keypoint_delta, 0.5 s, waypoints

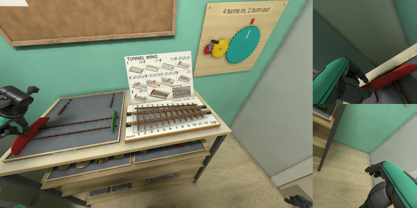R 479 568 21, 0 100 0, 26 0 96, 96, tips 15 -12 123, 21 106 124, 4 106 125, -13 107 122, -28 104 102. L -621 372 284, -10 99 -2, 97 10 24, 4, tips 15 -33 125, 16 -60 125, 6 -44 75, -10 -40 66, -22 -39 59. Base. Head 15 30. Camera 1280, -3 63 78, 100 4 0

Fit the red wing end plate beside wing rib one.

R500500500t500500500i500500500r500500500 L500503500496499500505500502t500494500i500504501m499500500r500500500l501500500 B500500500
